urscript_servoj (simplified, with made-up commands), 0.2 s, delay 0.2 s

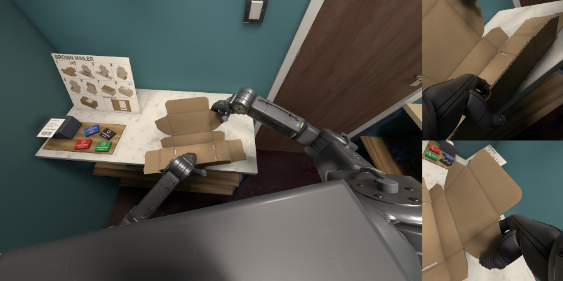R joints 39 41 -51 106 42 -61 23, 530 -126 152, 3 5 -100, 88 48 5, 42, tips 13 12 104, 18 66 106, 3 67 105, -11 68 102, -23 69 91. L joints 3 17 -48 111 -4 -75 38, 368 25 17, -10 2 -100, -96 25 10, 44, tips 12 -11 104, 17 -68 105, 4 -68 105, -10 -68 102, -23 -70 92. Torso joints 816. Base. Camera 115 -14 670, 50 -10 -86, -19 -98 0
right: servoj([0.6758, 0.7182, -0.8933, 1.8489, 0.7346, -1.0669, 0.4035])
right: rq_move(121)
right: set_thumb([0.013, 0.012, 0.104])
right: set_index([0.018, 0.066, 0.106])
right: set_middle([0.003, 0.067, 0.105])
right: set_ring([-0.011, 0.068, 0.102])
right: set_little([-0.023, 0.069, 0.091])
left: servoj([0.0538, 0.3007, -0.8314, 1.9457, -0.0782, -1.3072, 0.6553])
left: rq_move(116)
left: set_thumb([0.012, -0.011, 0.104])
left: set_index([0.017, -0.068, 0.105])
left: set_middle([0.004, -0.068, 0.105])
left: set_ring([-0.010, -0.068, 0.102])
left: set_little([-0.023, -0.070, 0.092])
set_torso([0.816])
set_base([0.000, 0.000, 0.0000])

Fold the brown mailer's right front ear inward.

right: servoj([0.6124, 0.8933, -0.9072, 1.9320, 1.1021, -0.8072, -0.0421])
right: rq_move(120)
right: set_thumb([0.013, 0.011, 0.104])
right: set_index([0.018, 0.065, 0.106])
right: set_little([-0.023, 0.070, 0.091])
left: servoj([0.0596, 0.2941, -0.8317, 1.9175, -0.0681, -1.3090, 0.6517])
left: rq_move(98)
left: set_thumb([0.013, -0.011, 0.104])
left: set_index([0.018, -0.076, 0.105])
left: set_middle([0.004, -0.070, 0.106])
left: set_little([-0.023, -0.070, 0.091])
